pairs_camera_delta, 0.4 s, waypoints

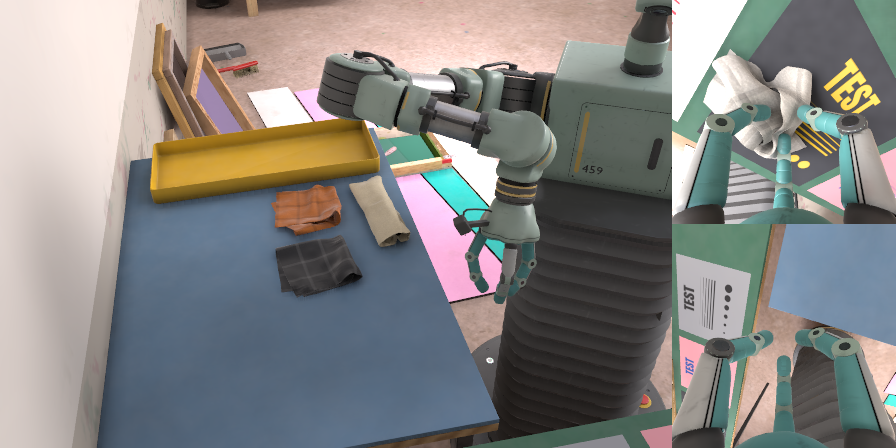R 257 103 1079, -8 94 34, 10 -33 94, 30, tips 0 -23 146, 20 12 146, -20 12 147. L 955 311 1005, 5 78 62, -11 63 -77, 36, tips 0 26 146, 22 -13 147, -23 -13 146. Base. Camera 961, -5 -78 -62

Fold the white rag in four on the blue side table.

R: position x=+0 y=+0 z=+0 grip=+1 thumb thumb_x=+0 thumb_y=+0 thumb_z=+0 index index_x=+0 index_y=+0 index_z=+0 middle middle_x=+0 middle_y=+0 middle_z=+0 | L: position x=+0 y=+0 z=+0 grip=-15 thumb thumb_x=+0 thumb_y=-9 thumb_z=+0 index index_x=-7 index_y=+4 index_z=+0 middle middle_x=+7 middle_y=+3 middle_z=+0 | base forward=+0 left=+0 turn_left=+0.0
